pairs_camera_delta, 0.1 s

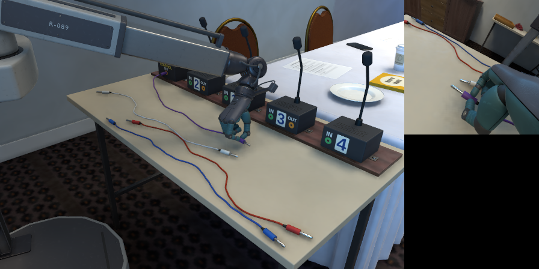R 113 23 1037, 17 94 30, -78 31 -55, 0, tips 18 36 105, 20 56 103, 6 34 81, -8 30 74, -17 31 65. Base. Camera 549, -1 -87 -49

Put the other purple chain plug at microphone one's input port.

position x=-14 y=-35 z=-2 rotation rx=-0.1 ry=-6.4 rz=-3.6 thumb thumb_x=+2 thumb_y=+19 thumb_z=-13 index index_x=+3 index_y=-16 index_z=-12 middle middle_x=+0 middle_y=-1 middle_z=-4 ring ring_x=+0 ring_y=-1 ring_z=-4 little little_x=+1 little_y=-1 little_z=-4
